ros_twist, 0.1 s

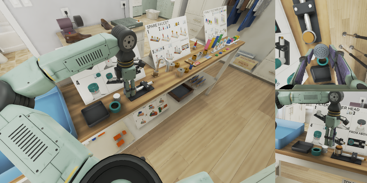R 610 -115 944, 1 0 -100, -100 -10 -1, 47. Camera 231 -27 1340, 64 -23 -73, -34 -94 0

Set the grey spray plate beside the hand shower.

twist: {linear: {x: -0.051, y: 0.036, z: -0.158}, angular: {x: 0.01, y: 0.00, z: -0.24}}
gripper: {position: 0.041}
